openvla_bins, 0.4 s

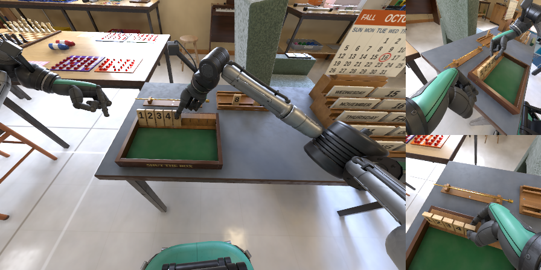R -87 -79 483, -55 73 41, 4 -46 89, 2, tips 15 33 124, 16 56 126, 6 45 63, -11 43 56, -22 42 51. L -316 -69 436, 50 83 25, -58 53 -62, 0, tips 21 -44 81, 18 -48 125, 6 -43 74, -10 -40 66, -22 -39 60. Base. Head -5 33. Camera 387, 3 -63 -77

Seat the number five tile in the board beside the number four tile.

129 122 121 128 128 128 16 127 121 129 128 134 129 128 128 128 128 128 128 128 128 128 128 128 128 128 128 128 0 128 128 128 128 128 128 128 128 128 128 128 128 128 128 128 128 128 128 128 128
